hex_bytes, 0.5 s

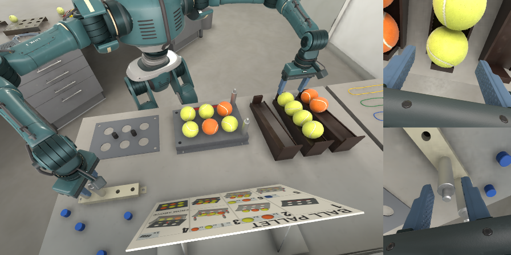R -335 522 201, -15 99 3, -22 0 -97, 37. L 387 524 595, -1 100 0, -99 -1 -13, 79. Base. Camera 626, -4 79 62, 100 6 0

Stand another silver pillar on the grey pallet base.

824802910800800800A9D80080080080080080046F800800800
